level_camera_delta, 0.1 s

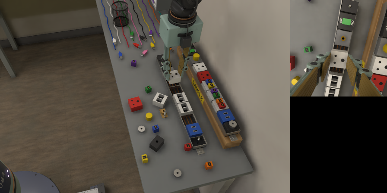R 120 732 702, 0 100 -2, 95 1 30, 43. Base. Camera 817, 1 78 62, 100 -1 0

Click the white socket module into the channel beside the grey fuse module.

R501504508502505499490 B500500500
